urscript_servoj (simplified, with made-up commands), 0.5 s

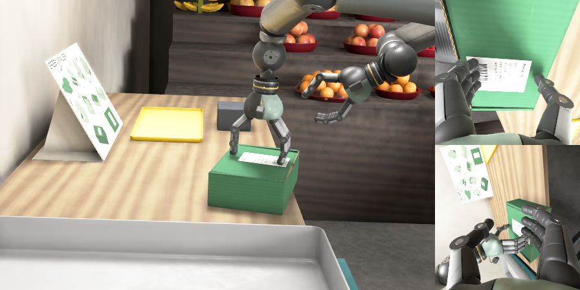R joints 57 42 -91 144 -8 -97 -83, 461 -74 974, 84 7 -54, -54 -4 -84, 49, tips 0 -34 145, 23 33 147, 0 33 147, -23 33 147. L joints 98 18 -112 89 -70 5 -14, 561 84 878, 5 1 -100, 100 8 5, 99, tips 0 59 145, 23 -58 146, 0 -58 146, -23 -58 146. Torso joints 728. Base. Camera 196 1544 1309, 29 -92 -27, -95 -32 4
right: servoj([0.9957, 0.7408, -1.5856, 2.5089, -0.1445, -1.6984, -1.4557])
right: rq_move(155)
right: set_thumb([0.000, -0.034, 0.145])
right: set_index([0.023, 0.033, 0.147])
right: set_middle([0.000, 0.033, 0.147])
right: set_ring([-0.023, 0.033, 0.147])
left: servoj([1.7122, 0.3153, -1.9607, 1.5581, -1.2132, 0.0849, -0.2469])
left: rq_move(54)
left: set_thumb([0.000, 0.059, 0.145])
left: set_index([0.023, -0.058, 0.146])
left: set_middle([0.000, -0.058, 0.146])
left: set_ring([-0.023, -0.058, 0.146])
set_torso([0.728])
set_base([0.000, 0.000, 0.0000])

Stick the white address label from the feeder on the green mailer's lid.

right: servoj([0.9962, 0.7387, -1.5865, 2.5099, -0.1460, -1.7023, -1.4543])
right: set_thumb([0.000, -0.035, 0.145])
right: set_ring([-0.023, 0.033, 0.146])
left: servoj([1.7574, 0.3695, -1.9342, 1.6320, -1.2409, 0.0880, -0.2228])
left: rq_move(52)
left: set_middle([0.000, -0.059, 0.146])
left: set_ring([-0.023, -0.058, 0.147])
set_base([0.000, 0.000, 0.0003])
